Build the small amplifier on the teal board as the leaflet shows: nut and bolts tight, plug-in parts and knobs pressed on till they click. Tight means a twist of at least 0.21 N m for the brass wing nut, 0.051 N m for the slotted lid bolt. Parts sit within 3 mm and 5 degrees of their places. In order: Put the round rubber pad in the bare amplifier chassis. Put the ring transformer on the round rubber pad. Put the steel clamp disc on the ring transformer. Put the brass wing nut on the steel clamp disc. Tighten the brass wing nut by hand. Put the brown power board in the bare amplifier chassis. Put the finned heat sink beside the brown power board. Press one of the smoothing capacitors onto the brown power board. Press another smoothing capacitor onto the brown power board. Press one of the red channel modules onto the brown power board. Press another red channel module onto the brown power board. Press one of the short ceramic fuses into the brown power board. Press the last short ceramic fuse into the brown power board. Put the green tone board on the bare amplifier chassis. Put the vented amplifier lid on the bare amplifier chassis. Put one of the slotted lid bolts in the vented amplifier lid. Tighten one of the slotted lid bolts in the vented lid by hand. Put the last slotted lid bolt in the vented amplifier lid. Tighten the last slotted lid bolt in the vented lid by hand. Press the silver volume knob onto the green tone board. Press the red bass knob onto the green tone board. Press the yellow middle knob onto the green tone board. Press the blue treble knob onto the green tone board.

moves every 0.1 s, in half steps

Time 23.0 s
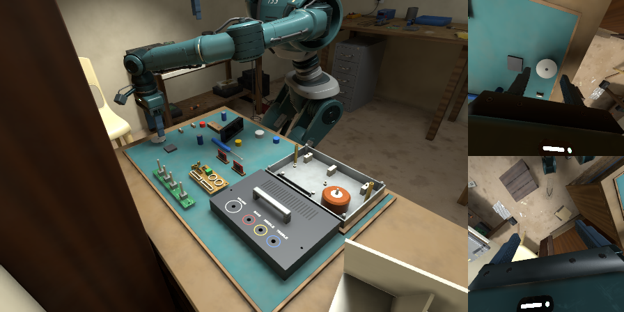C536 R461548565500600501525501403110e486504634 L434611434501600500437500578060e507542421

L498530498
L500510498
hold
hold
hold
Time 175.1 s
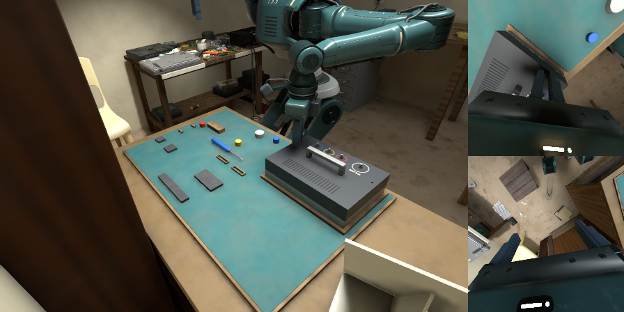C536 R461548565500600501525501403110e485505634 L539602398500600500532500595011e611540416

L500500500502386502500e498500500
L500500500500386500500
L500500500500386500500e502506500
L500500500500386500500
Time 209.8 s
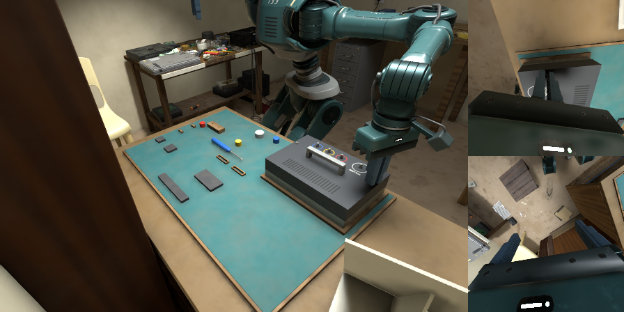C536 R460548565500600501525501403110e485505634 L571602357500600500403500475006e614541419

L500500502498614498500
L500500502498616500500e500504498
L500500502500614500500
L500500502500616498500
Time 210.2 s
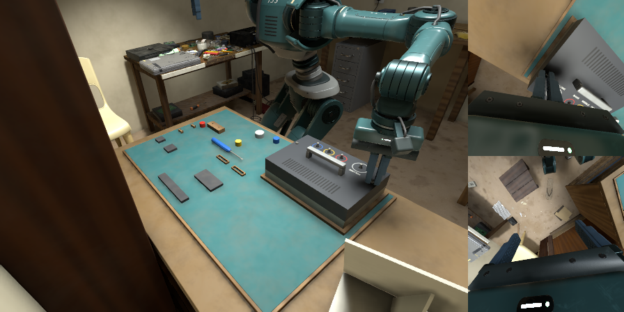C536 R461548565500600501525501403110e485505634 L571602357500600500416500555006e614542419

L500500500500616498500e498502498
L500500500500614498500
L502500500500614500500e500508498
L502500500500614500500
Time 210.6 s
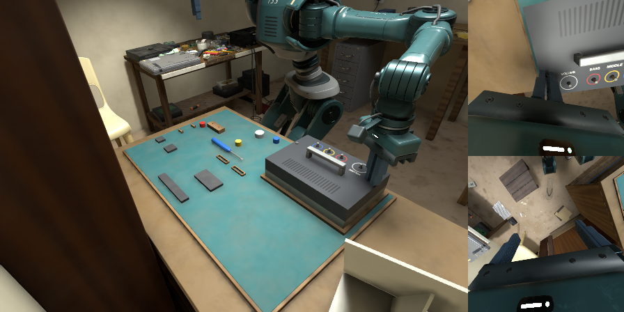C536 R461548565500600501525501403110e485505634 L571602357500600500485500599006e614542419

L502500500500616498500
L502500500500614498500e500500500
L500500500500614500500
L500498500500614500500e502504502
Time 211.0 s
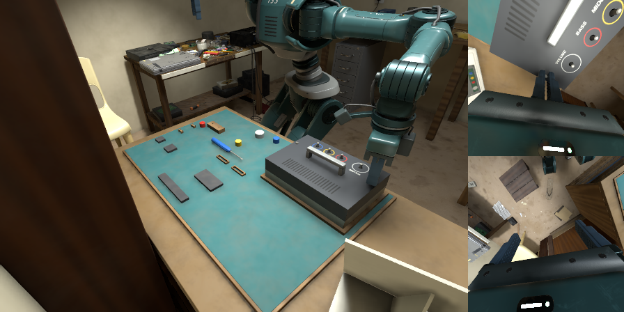C536 R460548565500600501525501403110e485505634 L571602357500600500564500577006e614542419

L500498500498614498500
L500498500498614498500e502502502
L500498500498616500500
L500498500500614500500e500506498
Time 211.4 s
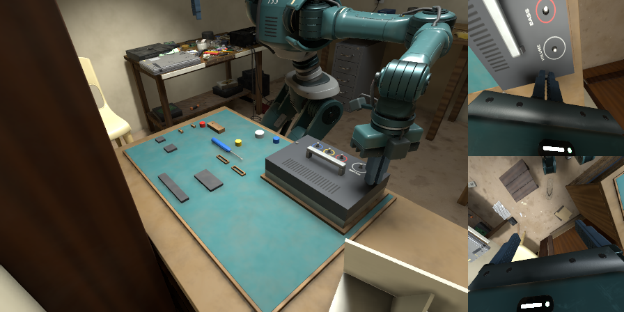C536 R461548565500600501525501403110e485505634 L571602357500600500600500505006e614542419

L500498500500606500500
L500498500500570500500
hold
hold
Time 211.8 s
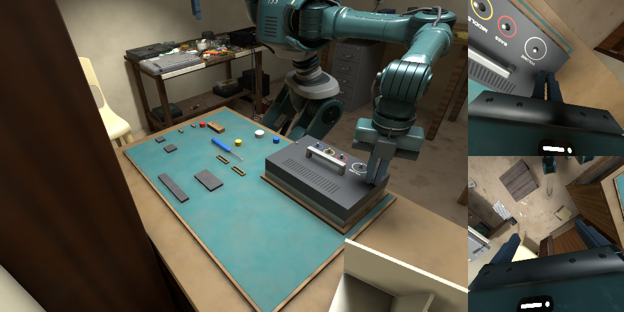C536 R461548565500600501525501403110e485505634 L571602357500600500590500456006e614542419

hold
L500498500500454500510
L500498500500408500505e502500502
L500498500500388500500
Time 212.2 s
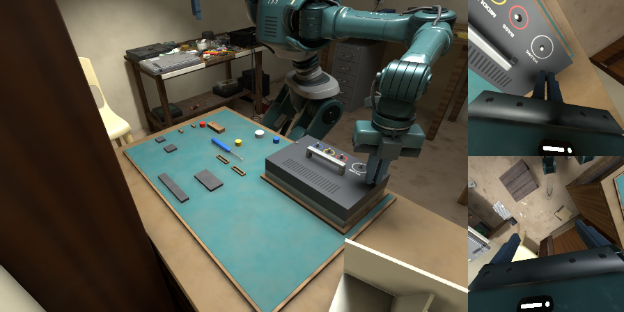C536 R461548565500600501525501403110e485505634 L571602357500600500599500487006e614542419

L500498500500386500500e500504498
L500498500500386500500
L500500500500386502500
L500502500500386502500e500502498
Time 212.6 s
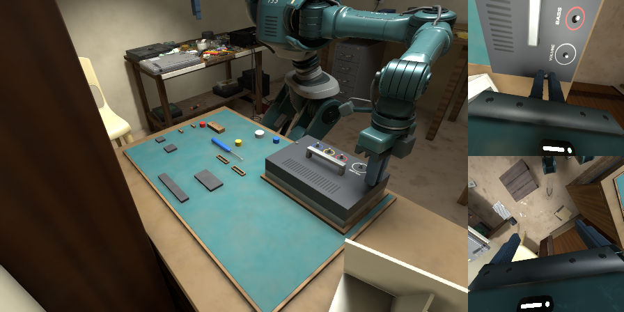C536 R461548565500600501525501403110e485505634 L571602357500600500583500556011e614542419

L500500500500384500500
L500500500502384500500
L500500500502386502500e500500500
L500500500500386502500
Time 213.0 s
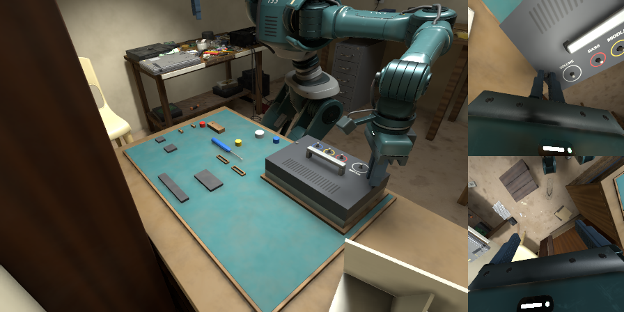C536 R460548565500600501525501403110e485505634 L571602357500600500505500600011e614541418

L500500500500384500500e504504504
L500500500500384500500
L500500500500386500500
L500500500500386500500e502500502
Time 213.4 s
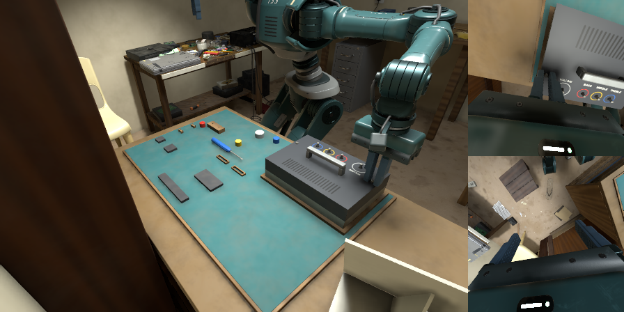C536 R461548565500600501525501403110e485505634 L571602357500600500429500570011e614541419

L500500500500384502500
L500500500500386502500e502502502
L500500500502386500500
L500500500502386500500e498500498
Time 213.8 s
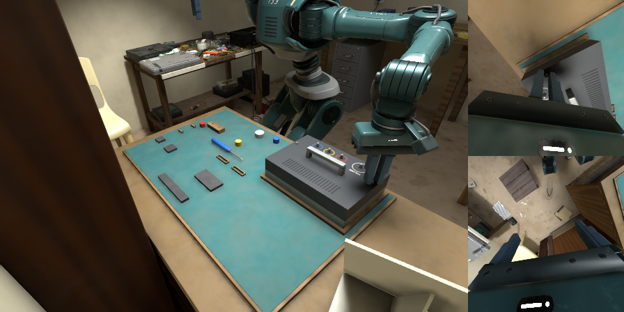C536 R461548565500600501525501403110e485505634 L571602357500600500400500495011e614541419

L500500500500384500500
L500500500500384502500e504500504
L500500500500384502500
L500500500500386500500e502502502
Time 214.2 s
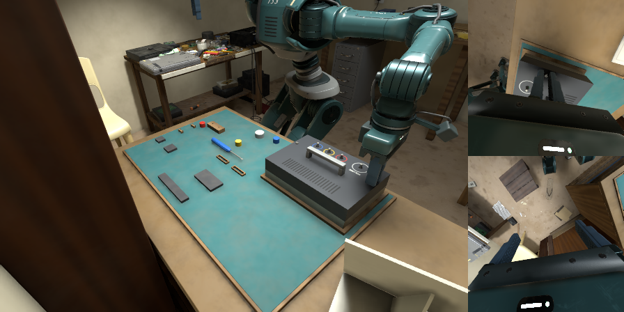C536 R461548565500600501525501403110e485505634 L571602357500600500430500429011e614541419

L500500500502386500500
L498500500502386502500
L500500500500386500500e500500500
L500500500500384500500
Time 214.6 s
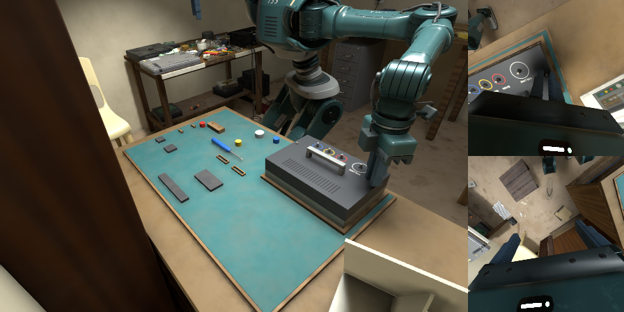C536 R461548565500600501525501403110e485505634 L571602357500600500515500401011e614540419

L500500500500400500489
L500500500500478500500e502502502
L500500500500562500500
L500500500500606500500
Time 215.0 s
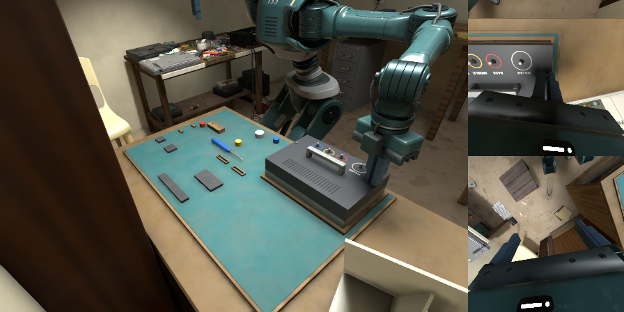C536 R461548565500600501525501403110e485505634 L571602357500600500535500406006e614541419

L500500500500616500500e502504502
L500500500500614498500
L500500500500614498500e500504500
L500500500500616500500
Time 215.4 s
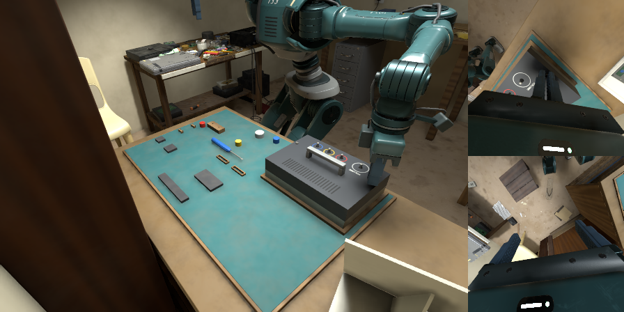C536 R461548565500600501525501403110e485505634 L571602357500600500463500407006e614541418

L500500500500616500500e502504502
L500500500498614500500
L500500500498614500500e504504504
L500500500500614500500
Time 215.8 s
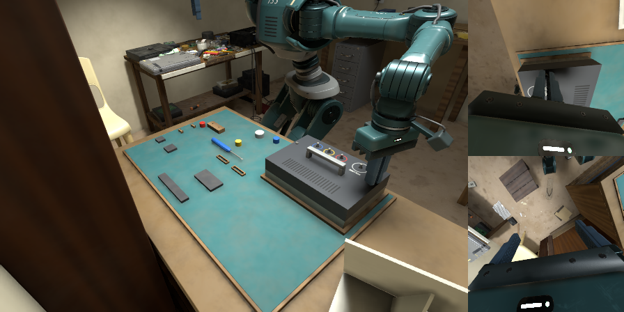C536 R461548565500600501525501403110e485505634 L571602357500600500403500475006e614541419

L500500500500614498500e500502500
L500500500498614498500
L500500500498616500500e504502504
L500500500500616500500
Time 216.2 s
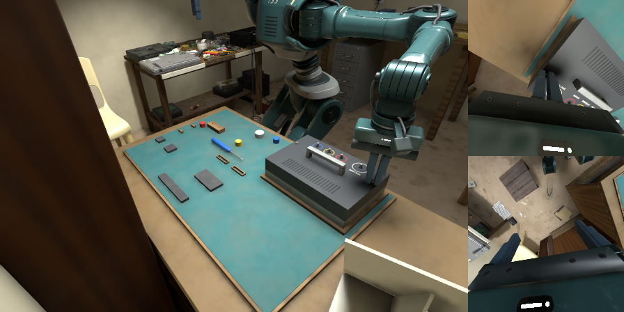C536 R461548565500600501525501403110e485505634 L571602357500600500417500555006e614541419

L500498500500614500500e502504502
L500498500500614500500
L500498500498616500500e500506498
L500498500498614498500
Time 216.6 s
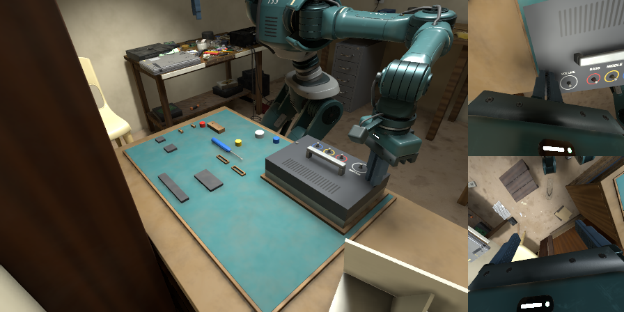C536 R461548565500600501525501403110e485505634 L571602357500600500485500599006e614542419

L500498500498614498500
L500498500500614498500e500502500
L500498500500616500500
L500498500500614500500
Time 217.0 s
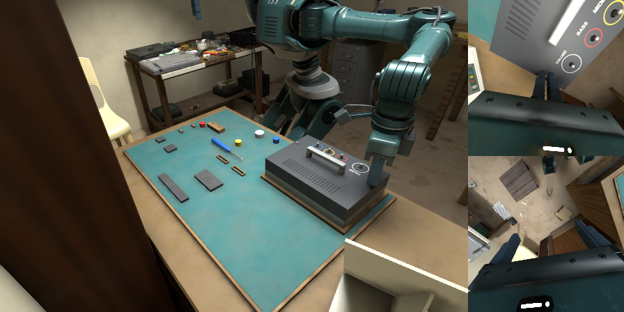C536 R461548565500600501525501403110e485505634 L571602357500600500562500578006e614542419

L500498500500616500500e500504498
L500498500500614498500
L500498500498614498500
L500498500498614500500e504500504
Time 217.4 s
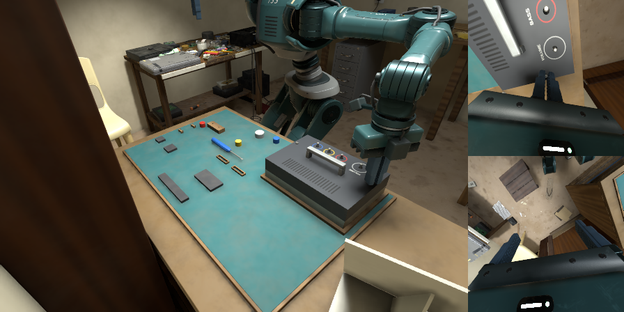C536 R461548565500600501525501403110e485505634 L571602357500600500600500506006e614542419

L500498500500606500500
L500498500500568500500
hold
hold
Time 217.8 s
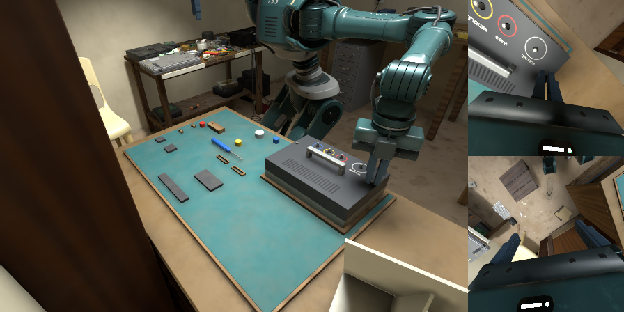C536 R461548565500600501525501403110e485505634 L571602357500600500590500456006e614542419

hold
L500498500500454500510e500506498
L500498500500408500505
L500500500500386500500
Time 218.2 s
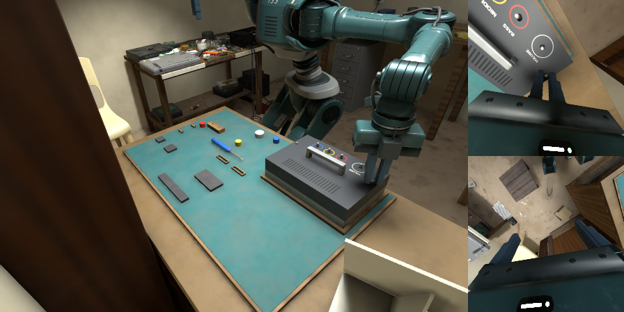C536 R461548565500600501525501403110e485505634 L571602357500600500599500487011e614542419

L500500500502384500500e500500500
L500500500502386500500
L500500500500386500500e502504502
L500500500500386500500
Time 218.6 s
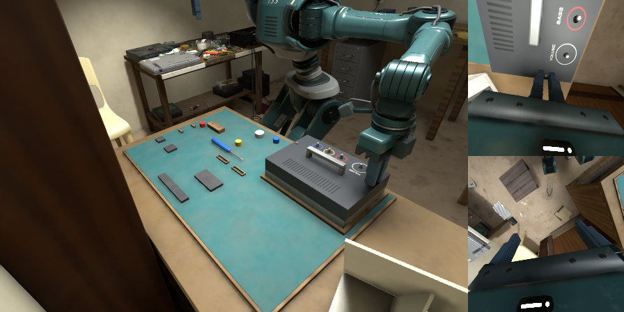C536 R461548565500600501525501403110e485505634 L571602357501600500576500565011e614542418

L500500500500388502500
L500500500500386502500e502502500
L500500502500384502500
L500500500500384500500
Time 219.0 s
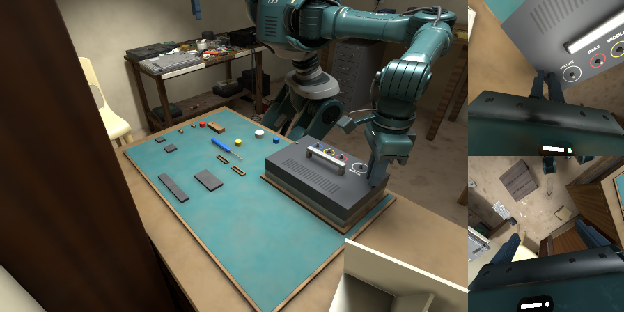C536 R461548565500600501525501403110e485505634 L571602357500600500514500599011e614542419

L502500500502384500500e500500500
L500500500500386502500
L500500500500386502500e502500502
L500500500500384500500
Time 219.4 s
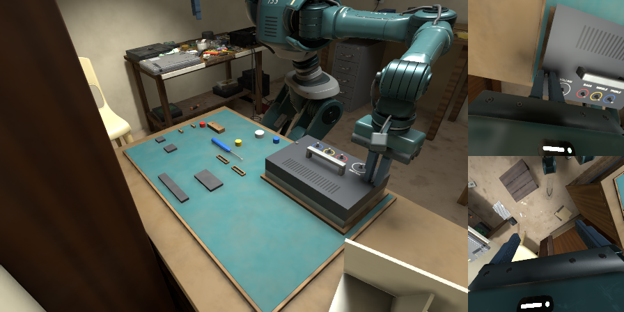C536 R461548565500600501525501403110e485505634 L571602357500600500429500570011e614541419

L500500500502384500500e500502500
L500500500502386500500
L500500500500384502500e500504498
L500500500500384500500
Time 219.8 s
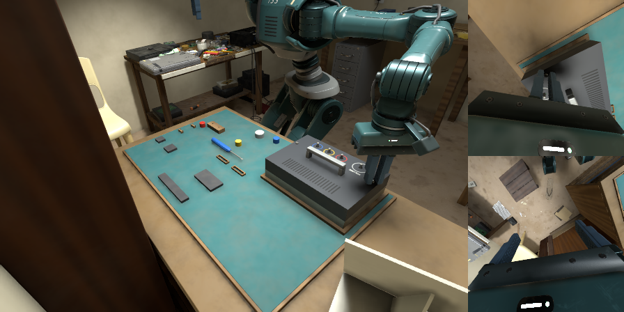C536 R461548565500600501525501403110e485505634 L571602357500600500400500504011e614541419

L500500500500386500500
L500500500500386500500e500500500
L498500500500386502500
L500500500500386502500
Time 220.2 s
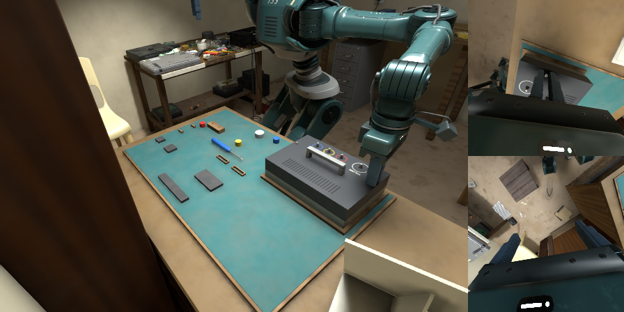C536 R461548565500600501525501403110e485505634 L571602357500600500437500422011e614541419

L500500500502384500500e498498498
L500500500502384500500
L500500500500384502500e502502502
L500500500500386502500
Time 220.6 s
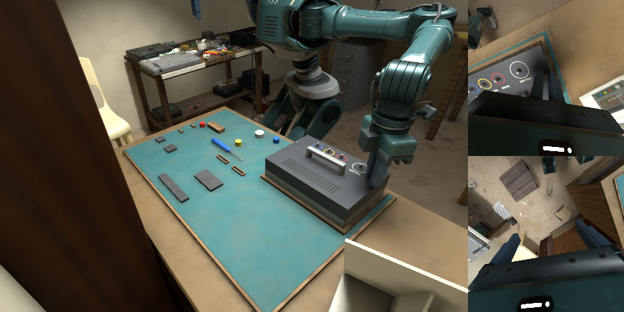C536 R460548565500600501525501403110e485505634 L571602357500600500517500401011e614540419

L500500500500402500489
L500500500500478500500e498504496
L500500500500562500500
L500500500500606500500
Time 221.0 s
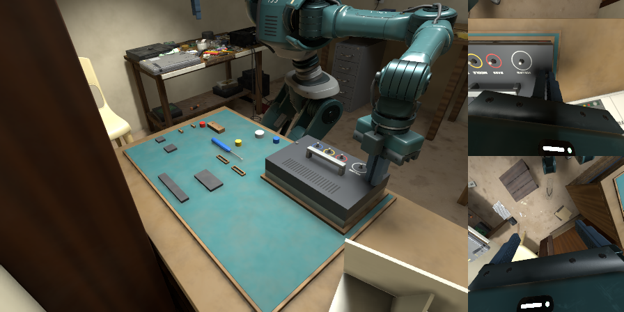C536 R461548565500600501525501403110e485504634 L571602357500600500534500406006e614541419

L500500500500614498500e498504498
L500500500500616498500
L500500500500614500500
L500500500498614500500e504502504
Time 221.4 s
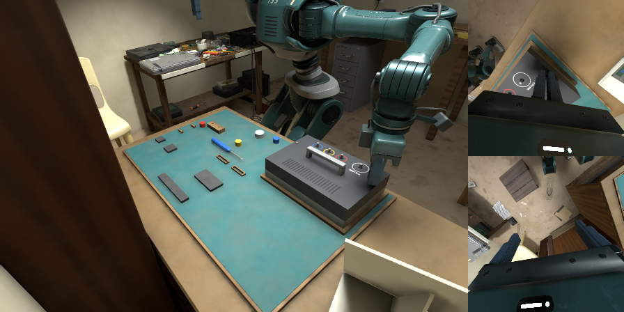C536 R461548565500600501525501403110e485505634 L571602357500600500463500407006e614540418

L500500500498616500500
L500500500500614500500e502506502
L500500500500614498500
L500500500498614498500e500506498
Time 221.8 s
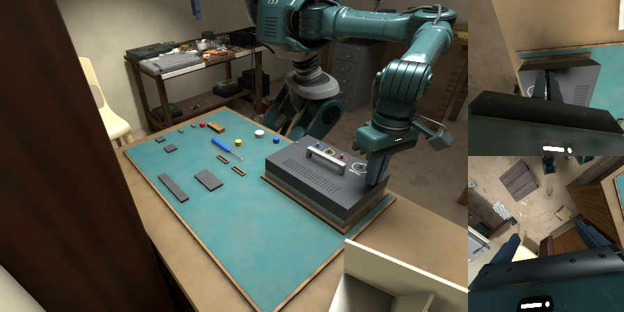C536 R461548565500600501525501403110e485505634 L571602357500600500407500464006e614541419

L500500500498616500500
L500500500500614500500
L500500500500614500500e500502500
L500500500500614498500
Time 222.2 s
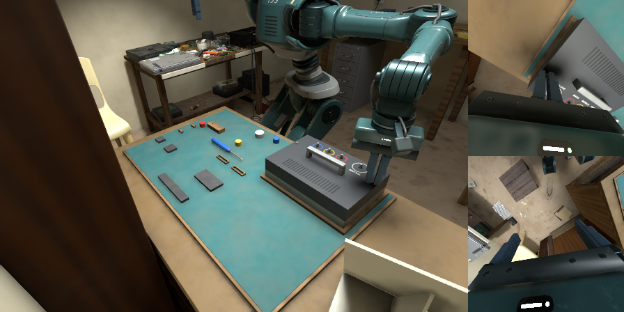C536 R460548565500600501525501403110e485505634 L571602357500600500416500555006e614541419

L500500500500614500500e500504500
L500500500500614500500
L500500500498614500500e502506500
L500500500498614498500
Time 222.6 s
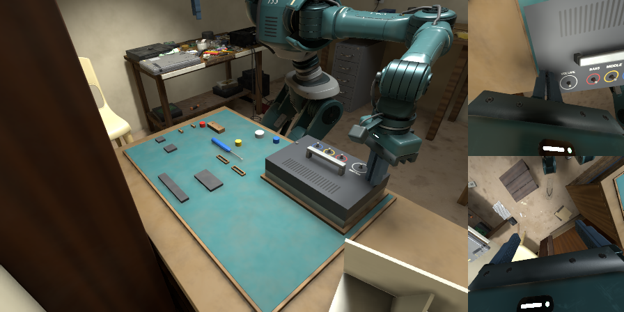C536 R461548565500600501525501403110e485505634 L571602357500600500474500596006e614542419

L500500500500616498500
L500500500500616498500e500502500
L500500500500614500500
L500500500500616500500
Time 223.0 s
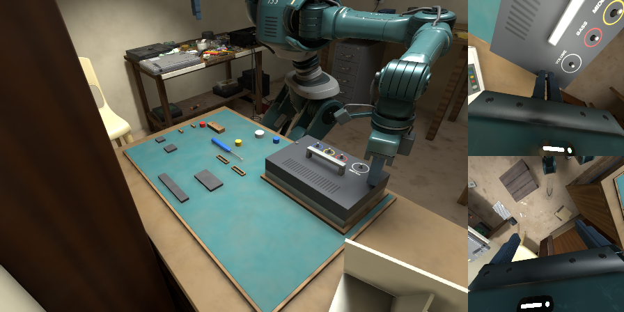C536 R461548565500600501525501403110e485505634 L571602357500600500563500578006e614542419

L500500500500614500500e500504498
L500500500500614500500
L500500500500616500500
L500500500498616498500e502504500
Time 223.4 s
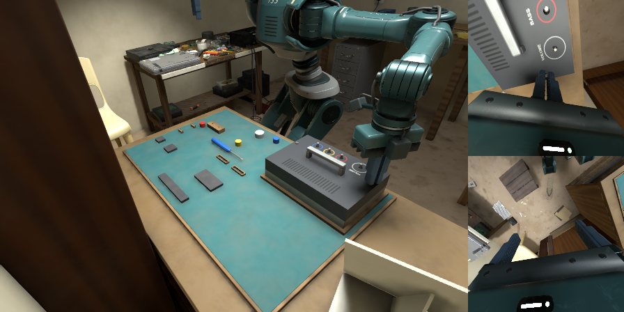C536 R461548565500600501525501403110e485505634 L571602357500600500600500506006e614542419

L500500500498606498500
L500500500500570500500
L500500500500526500500
hold
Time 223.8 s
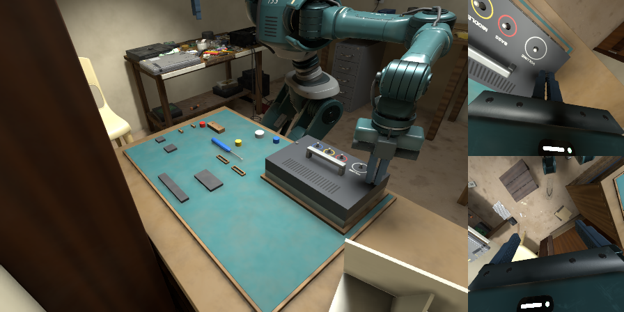C536 R461548565500600501525501403110e485505634 L571602357500600500590500456006e614542419

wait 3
L500502500
hold
hold
L500502500500454500510
L500502500502408500505e500502500
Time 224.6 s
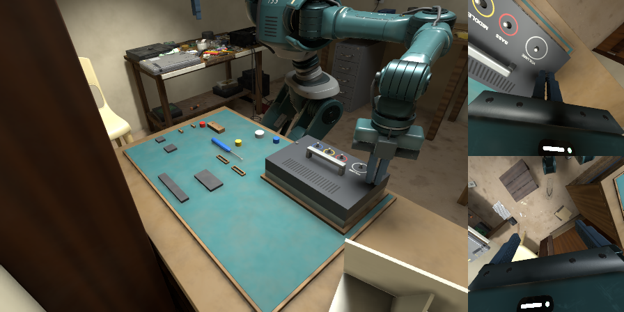C536 R461548565500600501525501403110e485505634 L571602357500600500594500467008e614542419

L500502500502386502500
L500500500500384502500e500504498
L502498500500386500500
L500500500500384500500
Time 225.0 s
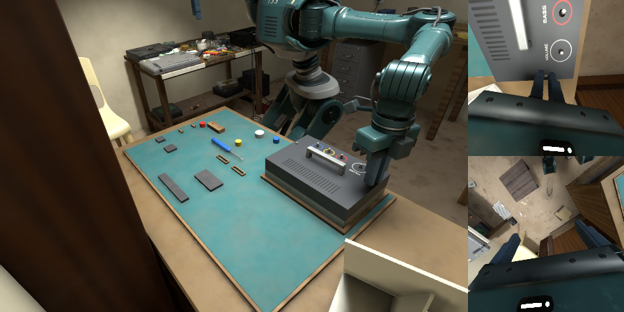C536 R461548565500600501525501403110e485505634 L571602357500600500593500538011e614542419

L500500500500384500500e502500502
L498500500500386502500
L500500500500388502500e500504498
L500500500500386502500
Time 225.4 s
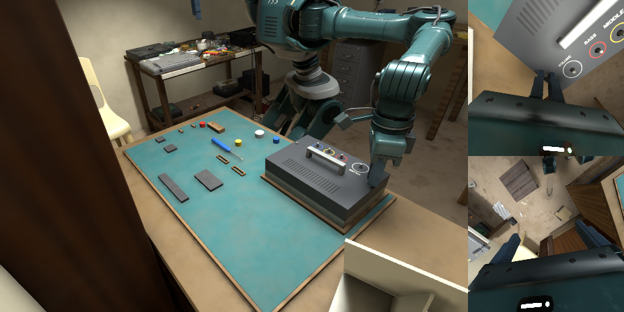C536 R461548565500600501525501403110e485505634 L571602357500600500524500597011e614542419

L500500500500386502500
L500500500502386500500e498500498
L500500500502386500500
L500500500500386500500e502502502
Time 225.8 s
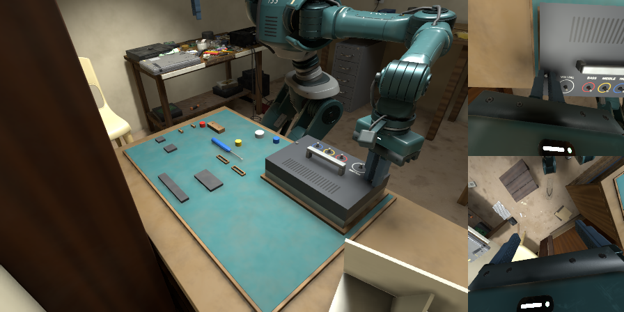C536 R461548565500600501525501403110e485505634 L571602357500600500445500583011e614542418

L500500500500384500500
L500500500500386502500e502502502
L500500500500384502500
L500500500500386500500e502500502
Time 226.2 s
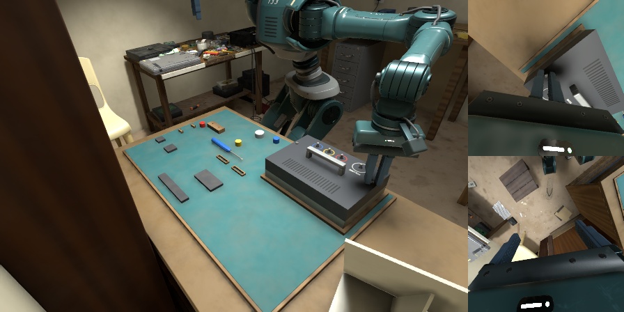C536 R461548565500600501525501403110e485505634 L571602357500600500403500525011e614542419

L500500500502386500500
L500500500502386502500e500500500
L500500500500386500500
L500500500500386500500e502500502
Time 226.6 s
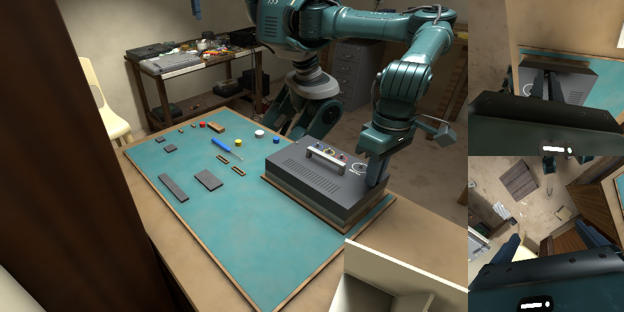C536 R461548565500600501525501403110e485505634 L571602357500600500422500437011e614541419

L498500500500384500500
L500500500500386502500e502500502
L500500500502388502500
L500500500502386502500e500500500
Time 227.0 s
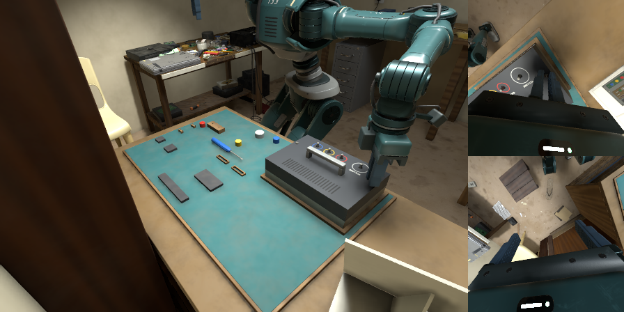C536 R461548565500600501525501403110e485505634 L571602357500600500484500401011e614541419

L500500500502384500500
L500500500500400500489e502502502
L500500500500478500500
L500500500500562500500
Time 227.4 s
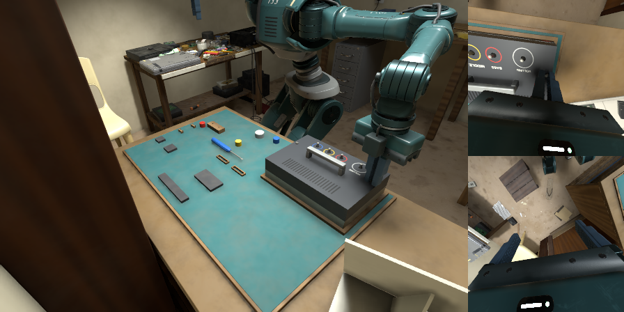C536 R461548565500600501525501403110e485505634 L571602357500600500549500413006e614541419

L500500500500606498500e500502500
L500500500500612498500
L500500500500614500500e502504502
L500500500500616500500
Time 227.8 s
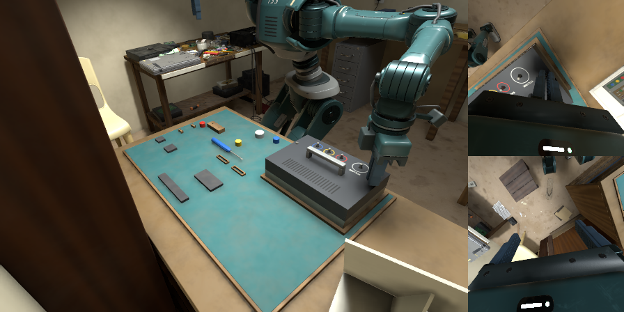C536 R461548565500600501525501403110e485505634 L571602357500600500474500404006e614541418

L500500500498616500500e502502502
L500500500498616500500
L500500500498614500500e502508500
L500500500500614498500
